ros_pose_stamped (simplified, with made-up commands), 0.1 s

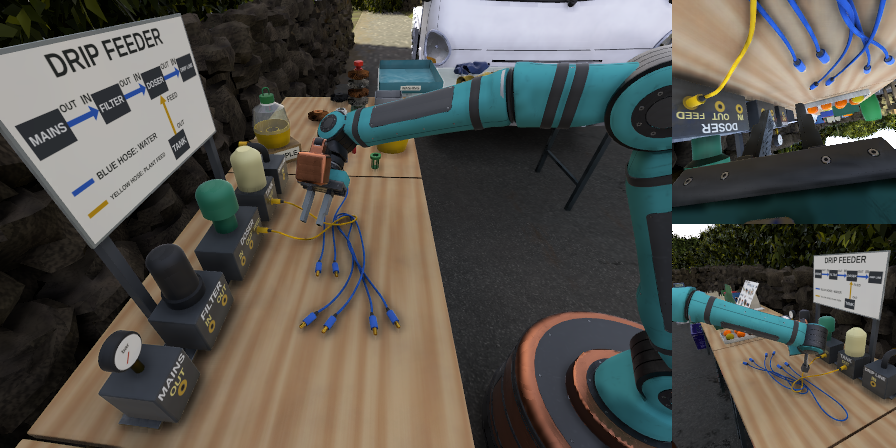R 836 -246 877, 29 75 -59, -93 36 0, 30. Camera 760 292 1308, 3 -77 -64, -100 -1 -4
pose: {position: {x: 0.8365, y: -0.2464, z: 0.8774}, orientation: {x: -0.505, y: 0.734, z: 0.255, w: 0.375}}
gripper: {position: 0.0299}

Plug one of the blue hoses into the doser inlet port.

pose: {position: {x: 0.8267, y: -0.2248, z: 0.8657}, orientation: {x: -0.571, y: 0.684, z: 0.294, w: 0.346}}
